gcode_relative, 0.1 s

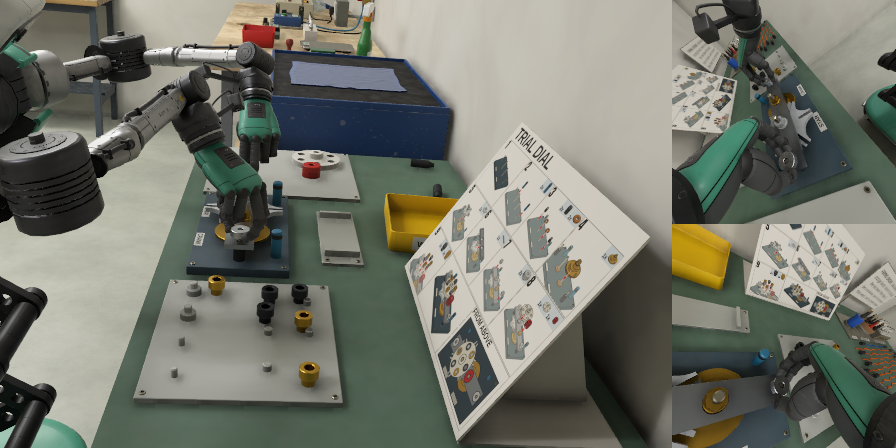R 547 -84 61, 0 3 -100, 80 -61 -1, 22, tips 14 27 124, 24 64 125, 6 65 125, -10 43 56, -22 42 51. L 549 173 62, 0 1 -100, -10 100 1, 22, tips 16 -28 124, 24 -65 126, 6 -66 125, -10 -42 56, -22 -42 51. Base. Camera 576 -1061 505, 11 91 -40, 99 -8 9

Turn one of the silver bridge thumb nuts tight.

T1 G91 G1 X-0.4 Y0.4 Z-0.3 A-0.2 B0.2 C-10.3 S7.1
T1 M100 (thumb) -0.3 -2.1 0.4
T1 M100 (middle) 0.0 1.0 -0.1
T2 G91 G1 X0.0 Y0.0 Z0.0 A-0.1 B0.0 C-10.4 S7.0
T2 M100 (thumb) -1.1 1.7 0.7
